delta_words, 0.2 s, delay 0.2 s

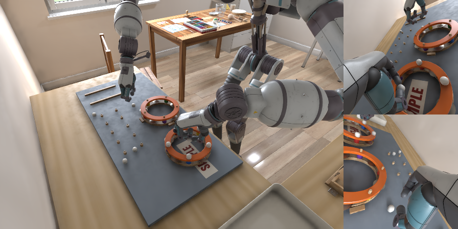R -215 599 843, -1 100 -2, -17 -2 -98, 11, tips 24 35 133, 26 80 134, 8 54 91. L 60 576 530, -2 100 1, 96 2 -27, 3, tips 24 -40 133, 27 -73 135, 9 -55 79. Base. Camera 1428, -1 64 76, 100 1 0

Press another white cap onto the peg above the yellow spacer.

R right 0 tipaway 0 open 1t500501500i500502501m500500501 L left 54 up 1 away 90 ccw 3 close 3t502486494i503514493m500500500 B500500500
